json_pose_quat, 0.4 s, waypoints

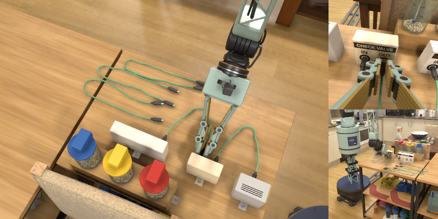R 595 227 805, -36 70 -62, 89 46 0, 11. Base. Camera 380 519 1795, 36 -25 -90, -63 -78 -3
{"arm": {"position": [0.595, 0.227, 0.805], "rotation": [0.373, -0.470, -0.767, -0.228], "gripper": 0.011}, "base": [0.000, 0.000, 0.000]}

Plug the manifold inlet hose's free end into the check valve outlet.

{"arm": {"position": [0.590, 0.239, 0.804], "rotation": [0.381, -0.468, -0.762, -0.234], "gripper": 0.000}, "base": [0.000, 0.000, -0.001]}
